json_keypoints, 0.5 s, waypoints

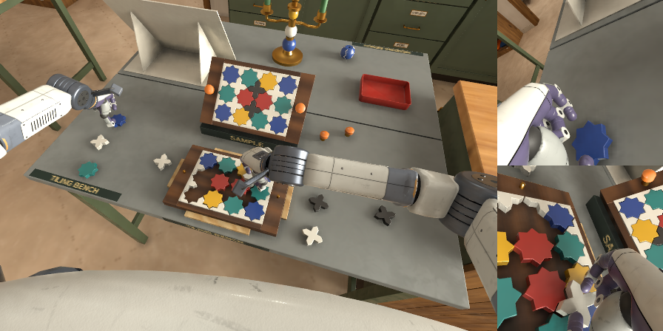R 456 47 35, 0 0 -100, 78 63 0, 15, tips 17 26 107, 18 67 108, 6 45 63, -10 43 56, -22 41 51. L 633 545 22, 0 0 -100, -94 -35 0, 28, tips 16 -17 107, 16 -77 108, 6 -43 74, -10 -40 66, -21 -39 59. Head 8 57. Camera 119 10 631, 53 8 -84, 15 -99 0
{"right": {"points": [455.9, 47.4, 154.7, 442.7, 36.5, 34.6, 469.9, 58.3, 34.7], "thumb": [17.4, 25.8, 106.9], "index": [18.1, 66.6, 108.3], "middle": [6.3, 44.7, 63.0], "ring": [-10.1, 43.1, 55.6], "little": [-21.7, 41.4, 50.8]}, "left": {"points": [632.9, 545.0, 142.3, 610.1, 536.3, 22.4, 655.5, 553.4, 22.3], "thumb": [16.2, -16.8, 106.6], "index": [16.2, -77.3, 108.0], "middle": [6.2, -43.1, 74.0], "ring": [-9.9, -40.3, 65.7], "little": [-21.2, -38.8, 59.4]}, "head": [0.148, 1.000]}

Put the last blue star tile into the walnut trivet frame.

{"right": {"points": [457.2, 46.9, 146.6, 449.7, 40.5, 26.6, 465.5, 53.2, 26.6], "thumb": [18.0, 33.7, 103.8], "index": [19.2, 58.5, 105.0], "middle": [6.3, 44.7, 62.9], "ring": [-10.2, 43.4, 55.4], "little": [-21.1, 40.7, 51.5]}, "left": {"points": [630.9, 542.6, 126.3, 606.8, 533.4, 6.3, 654.9, 551.5, 6.3], "thumb": [15.2, -14.8, 107.6], "index": [15.2, -79.3, 108.0], "middle": [6.2, -43.2, 74.1], "ring": [-10.0, -40.3, 65.8], "little": [-21.0, -38.9, 58.6]}}
